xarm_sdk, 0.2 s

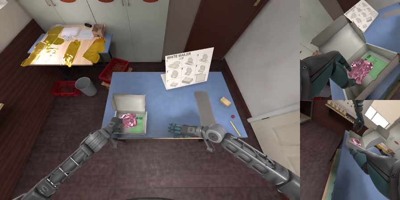R 311 -223 879, 0 0 -100, 31 95 0, 28, tips 56 104 75, 27 144 96, 4 151 106, -17 144 98. L 364 204 902, 6 -1 -100, -96 26 -6, 15, tips 15 -26 124, 16 -68 126, 6 -43 74, -10 -40 66. Base. Head 0 64. Camera 222 0 1594, 44 0 -90, 0 -100 0
right.set_servo_cartesian([311.2, -222.6, 878.7, 179.8, -0.4, 161.8])
right.set_gripper_position(251)
right.move_thumb(55.6, 103.8, 74.7)
right.move_index(27.0, 143.8, 96.3)
right.move_middle(4.4, 150.6, 105.7)
right.move_ring(-17.4, 144.4, 97.5)
left.set_servo_cartesian([363.5, 204.1, 901.8, -176.7, 0.5, -105.0])
left.set_gripper_position(132)
left.move_thumb(15.1, -25.8, 124.2)
left.move_index(15.6, -68.1, 125.8)
left.move_middle(6.5, -43.4, 74.4)
left.move_ring(-10.0, -39.9, 65.9)
base.move(0.0, 0.0, 0.0)
head.move(-0.1, 63.9)

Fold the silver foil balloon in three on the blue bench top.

right.set_servo_cartesian([311.1, -222.6, 878.5, 179.8, -0.3, 161.8])
right.move_thumb(55.6, 104.0, 74.8)
right.move_index(26.9, 143.7, 96.4)
right.move_middle(4.4, 153.3, 101.8)
right.move_ring(-17.6, 144.2, 97.9)
left.set_servo_cartesian([363.8, 204.2, 901.4, -176.7, 0.5, -105.0])
left.set_gripper_position(130)
left.move_thumb(15.2, -25.6, 124.3)
left.move_index(15.6, -67.3, 125.3)
left.move_middle(6.4, -43.4, 74.6)
left.move_ring(-10.0, -39.9, 65.7)
base.move(0.0, -2.3, 0.0)
